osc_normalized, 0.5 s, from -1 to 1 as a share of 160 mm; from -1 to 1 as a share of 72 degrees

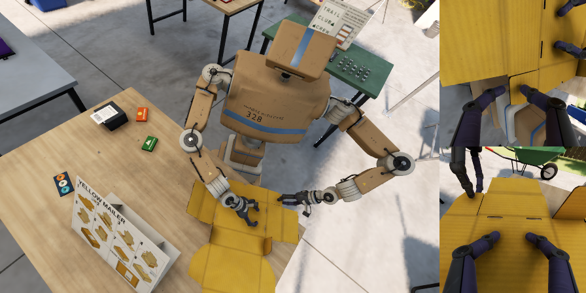R 444 69 17, 0 75 -66, 100 0 0, 44, tips 0 -30 146, 0 30 147. L 338 198 9, 0 -55 -83, 0 -83 55, 25, tips 0 21 146, 0 -20 147. Base. Camera 721 -193 952, -54 1 -84, -20 97 15

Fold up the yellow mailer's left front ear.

[0.000, 0.000, 0.000, 0.000, 0.000, 0.000, 0.01, 0.000, -0.008, 0.006, 0.000, 0.006, 0.002, 0.001, -0.105, 0.135, 0.055, -0.003, -0.001, 0.61, 0.000, 0.000, 0.000, 0.000, 0.000, 0.000, 0.000, 0.000, 0.000]
